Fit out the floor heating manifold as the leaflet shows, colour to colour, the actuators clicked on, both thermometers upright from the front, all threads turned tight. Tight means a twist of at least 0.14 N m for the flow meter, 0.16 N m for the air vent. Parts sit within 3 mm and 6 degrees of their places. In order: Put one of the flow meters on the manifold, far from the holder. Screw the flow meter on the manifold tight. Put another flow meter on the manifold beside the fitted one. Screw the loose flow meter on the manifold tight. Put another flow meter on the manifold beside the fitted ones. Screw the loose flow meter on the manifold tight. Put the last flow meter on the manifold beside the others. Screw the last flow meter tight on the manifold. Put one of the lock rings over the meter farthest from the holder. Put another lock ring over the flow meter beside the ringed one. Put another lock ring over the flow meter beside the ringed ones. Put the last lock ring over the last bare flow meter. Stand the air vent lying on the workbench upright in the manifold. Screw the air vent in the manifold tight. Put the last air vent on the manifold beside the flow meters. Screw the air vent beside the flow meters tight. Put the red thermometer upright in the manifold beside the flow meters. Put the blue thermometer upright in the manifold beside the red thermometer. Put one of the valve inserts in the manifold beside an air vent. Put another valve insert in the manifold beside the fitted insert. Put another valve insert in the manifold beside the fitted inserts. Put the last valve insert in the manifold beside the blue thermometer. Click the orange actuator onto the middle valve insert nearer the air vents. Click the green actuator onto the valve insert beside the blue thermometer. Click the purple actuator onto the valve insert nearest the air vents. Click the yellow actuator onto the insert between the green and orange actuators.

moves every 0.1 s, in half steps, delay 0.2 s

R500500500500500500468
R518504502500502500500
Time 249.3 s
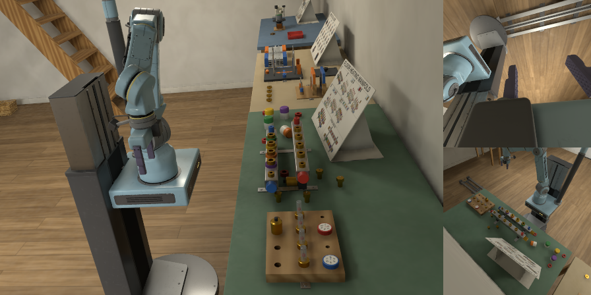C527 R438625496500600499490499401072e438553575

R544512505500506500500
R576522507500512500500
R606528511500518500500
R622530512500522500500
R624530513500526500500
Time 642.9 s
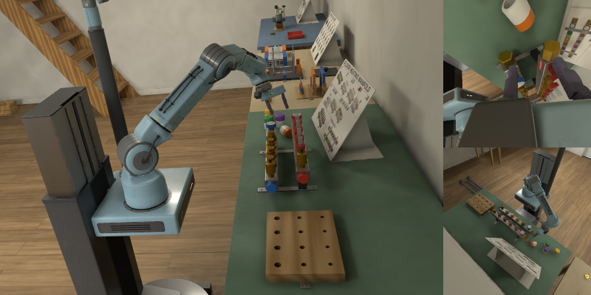C527 R536666651529589465595469499054e486594601

R511544494491482506500
R508520491498494502500
hold
hold
hold
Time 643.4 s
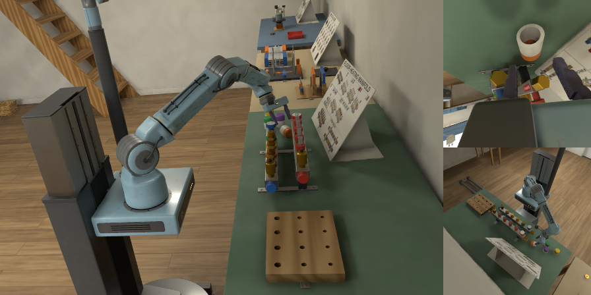C527 R540679654531585458592483535054e488606610

hold
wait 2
R504508499
R507516497
R510524492
R511528488
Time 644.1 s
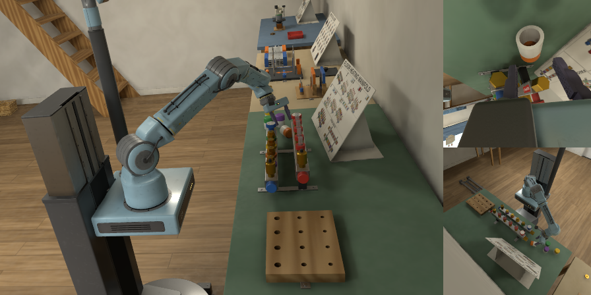C527 R541680654532585458592483535054e488606610

R513534484
R514534482
R511528484
R510522490e512514490
R507512495e510512492
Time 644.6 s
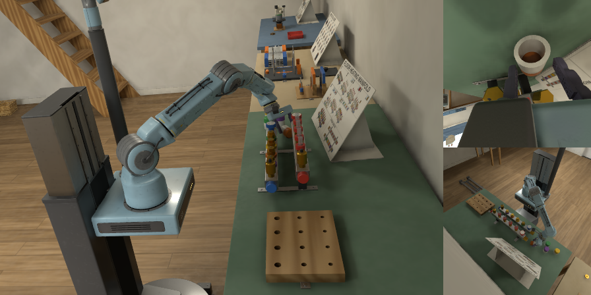C527 R544689650531585458592483535054e491610609

R506504499500500500460
R502500502500500500460
R500500502500500500460
R500500500500500500460
R500500500500500500490
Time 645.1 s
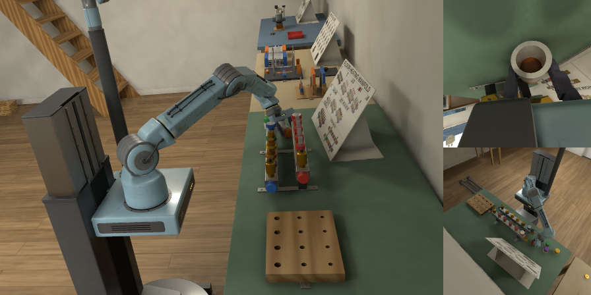C527 R546691650531585458592483535041e493613607

R500500500500500500490
R500500500500500500490
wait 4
R500484500
R498468502
R482456507
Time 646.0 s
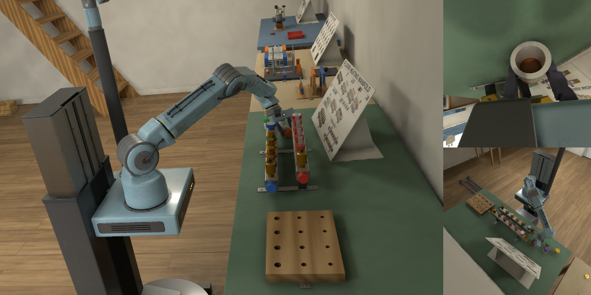C527 R546691650531585458592483535040e493613608

R465454513504506499500
R447462520514538501500
R438476524526572503500
R440490525528594504500e508504491
R445496521525604507500
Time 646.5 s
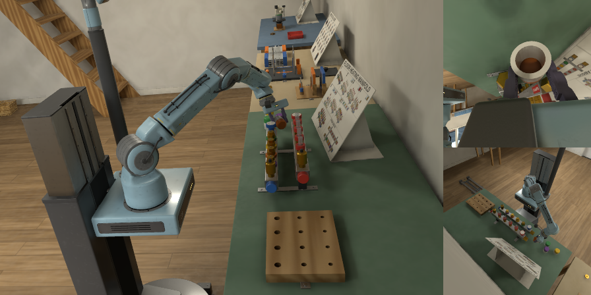C527 R537680653523589460597481514040e489605607

R451502519516610509500
R453502519507610514500
R451506521501610516500
R453510519492608519500e523528488
R456516518483604523500
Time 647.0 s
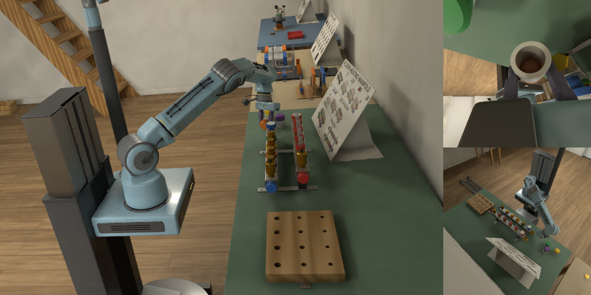C527 R522680659482595474564491424040e492608605

R460524516481594525500
R473530511484564519500
R489532506489536512500
R497524504
hold
